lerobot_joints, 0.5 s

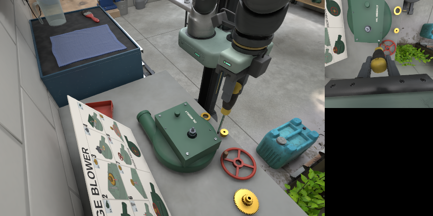R joints -67 46 -22 53 16 83 132, 398 553 319, 0 1 -100, -99 -13 0, 32. Torso joints 583. Camera 704 757 629, -32 -59 -74, -87 50 -2
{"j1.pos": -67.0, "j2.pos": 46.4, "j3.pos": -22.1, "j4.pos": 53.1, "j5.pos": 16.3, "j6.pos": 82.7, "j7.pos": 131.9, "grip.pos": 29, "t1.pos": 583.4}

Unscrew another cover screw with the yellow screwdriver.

{"j1.pos": -67.2, "j2.pos": 46.4, "j3.pos": -22.1, "j4.pos": 55.2, "j5.pos": 16.3, "j6.pos": 80.6, "j7.pos": 131.9, "grip.pos": 20, "t1.pos": 583.4}
